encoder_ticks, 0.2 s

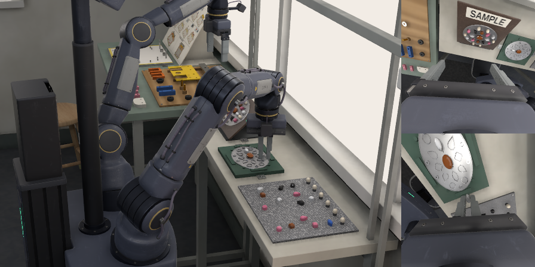R joints -22 35 11 81 -25 77 -24, 482 -33 60, 0 0 -100, 90 -44 0, 11. L joints -2 24 -3 42 -21 112 -9, 491 351 259, 0 0 -100, 0 -100 0, 110. Torso joints 378. Base. Camera -297 -1476 857, 34 85 -41, 93 -37 1
1799,2447,2178,2971,1768,2920,1775,11,2030,2318,2016,2524,1814,3326,1943,110,378,0,0,2048

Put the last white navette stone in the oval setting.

1762,2493,2193,2943,1763,2918,1775,0,2030,2318,2016,2524,1815,3326,1943,110,378,0,0,2048
